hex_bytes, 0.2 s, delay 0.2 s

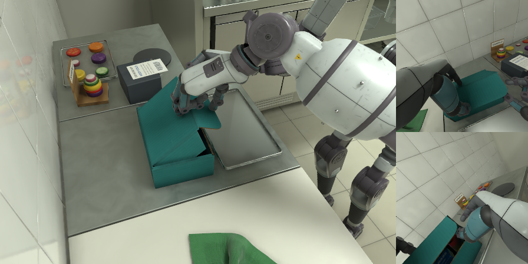R -22 548 734, -70 31 -64, -69 -9 71, 11, tips 21 36 153, 23 81 154, 9 55 88. L -7 507 592, -13 97 22, 96 6 29, 39, tips 21 -17 153, 21 -99 155, 9 -55 93. Base. Camera 670, -1 71 71, 100 1 0

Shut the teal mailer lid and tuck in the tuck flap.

7BD8AF7027FF78B6A6CDE8008008008008008007F3806812800800800800800800ACC800800800800800800800800800800800800
